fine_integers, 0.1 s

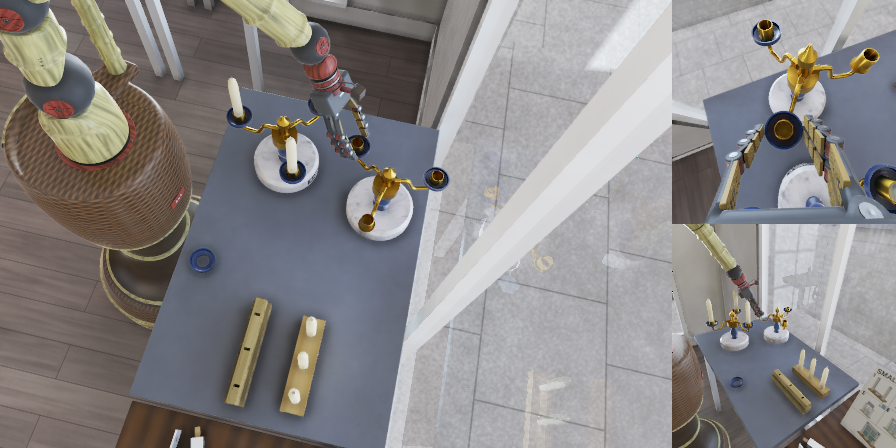R 592 246 186, 47 -8 -88, -17 -99 0, 65. Camera 762 -411 1247, -11 38 -92, 92 39 5
59181,24588,18612,29950,-2518,7550,6469

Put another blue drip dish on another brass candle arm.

59319,24577,18630,29960,-2520,7539,7773
